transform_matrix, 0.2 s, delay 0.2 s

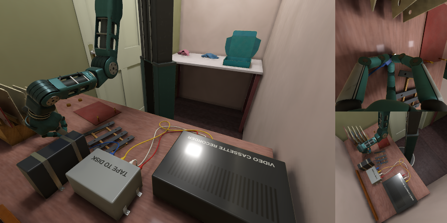R 397 121 25, -23 -42 -88, -97 5 23, 9, tips 0 -14 152, 9 5 149, -13 8 152. Base. Camera 281 776 438, -45 -73 -52, -86 52 1
matrix: 0.049 -0.972 -0.230 0.397 -0.906 0.054 -0.421 0.121 0.421 0.229 -0.878 0.025; gripper: 0.009; thumb: 0.000 -0.014 0.152; index: 0.009 0.005 0.149; middle: -0.013 0.008 0.152
base: 0.000 0.000 0.000

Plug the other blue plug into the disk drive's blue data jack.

matrix: -0.019 -0.965 -0.261 0.400 -0.931 0.112 -0.346 0.133 0.363 0.236 -0.901 0.024; gripper: 0.000; thumb: 0.000 -0.010 0.151; middle: -0.008 0.004 0.150
